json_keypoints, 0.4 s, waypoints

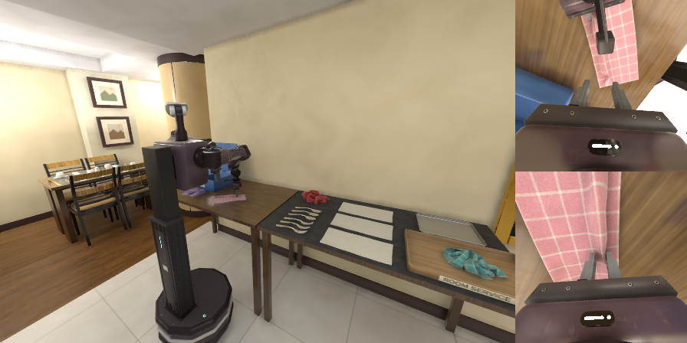R 542 19 19, 5 5 -100, 76 65 7, 19. L 460 150 163, 4 -10 -99, -94 -34 0, 41. Base. Camera -658 -1016 656, 80 54 -26, 55 -83 -3
{"right": {"points": [536.1, 13.4, 139.1, 527.6, 6.2, 18.0, 557.3, 31.4, 20.7]}, "left": {"points": [455.5, 161.6, 281.9, 431.2, 139.6, 162.5, 488.3, 160.4, 162.6]}, "base": [0.0, 0.0, 0.000]}

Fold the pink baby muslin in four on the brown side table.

{"right": {"points": [535.9, 13.1, 138.2, 531.2, 9.2, 17.5, 553.3, 27.9, 19.5]}, "left": {"points": [455.5, 161.5, 281.9, 431.3, 139.6, 162.5, 488.4, 160.4, 162.5]}, "base": [0.0, 0.2, 0.000]}
